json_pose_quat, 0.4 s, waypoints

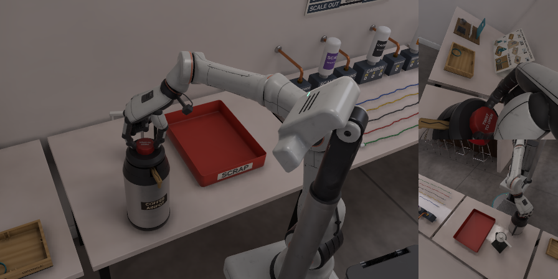R 511 335 1114, 0 -1 -100, 25 97 -1, 28, tips 22 32 176, 22 100 177, 9 64 89, -14 60 80, -31 60 72. Base. Camera -403 531 1986, 68 -30 -67, -35 -93 7
{"arm": {"position": [0.511, 0.335, 1.114], "rotation": [0.003, 0.125, 0.992, -0.003], "gripper": 0.028, "thumb": [0.022, 0.032, 0.176], "index": [0.022, 0.100, 0.177], "middle": [0.009, 0.064, 0.089], "ring": [-0.014, 0.060, 0.080], "little": [-0.031, 0.060, 0.072]}, "base": [0.000, 0.000, 0.000]}

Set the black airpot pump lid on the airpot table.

{"arm": {"position": [0.512, 0.335, 1.116], "rotation": [-0.004, -0.170, 0.985, 0.004], "gripper": 0.013, "thumb": [0.023, 0.061, 0.169], "index": [0.025, 0.074, 0.171], "little": [-0.030, 0.059, 0.073]}}
